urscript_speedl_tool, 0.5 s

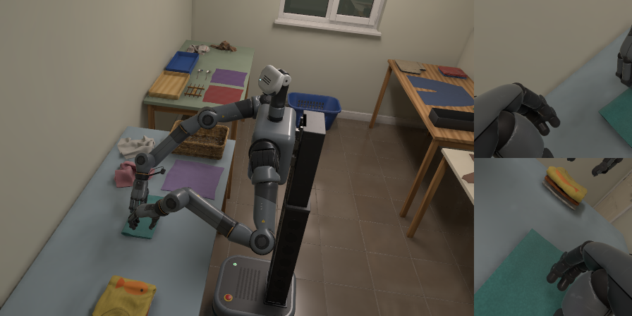R -331 1248 1336, 0 100 0, -12 0 -99, 50, tips 17 13 123, 27 80 125, 6 80 125, -16 80 121. L -274 1125 1110, -18 98 4, 97 18 -15, 42, tips 17 -18 124, 26 -76 125, 6 -76 125, -15 -76 121. Base. Camera 2098, 5 57 82, 100 -9 0

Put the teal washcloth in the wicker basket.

speedl(in_tool([0.006, -0.003, 0.056, 0.01, -0.01, 0.02]), a=5) # right
rq_move(121) # right
set_thumb([0.000, 0.000, 0.000]) # right
set_index([0.000, 0.000, 0.000]) # right
set_middle([0.000, 0.000, 0.000]) # right
set_ring([0.000, 0.000, 0.000]) # right
speedl(in_tool([0.002, 0.000, 0.001, 0.00, 0.00, 0.00]), a=5) # left
rq_move(145) # left
set_thumb([0.000, 0.000, 0.000]) # left
set_index([0.000, 0.000, 0.000]) # left
set_middle([0.000, 0.000, 0.000]) # left
set_ring([0.000, 0.000, 0.000]) # left
set_base([0.000, 0.000, 0.000])
